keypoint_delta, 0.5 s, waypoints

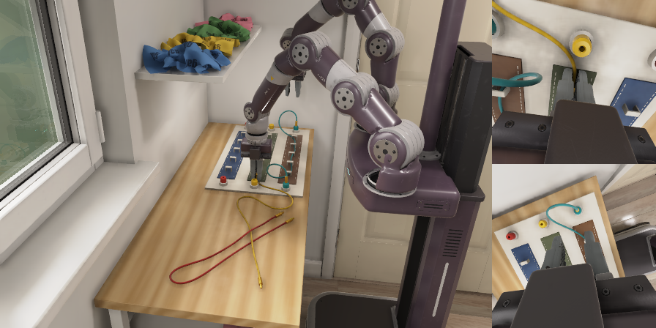R 178 523 1620, 11 94 32, 94 0 -34, 30. L 35 689 1265, 1 100 0, -99 1 16, 8. Base. Camera 713, 0 46 89, 100 0 0

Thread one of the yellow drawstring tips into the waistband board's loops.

R500500500 L502499514508500499493500501 B500500500
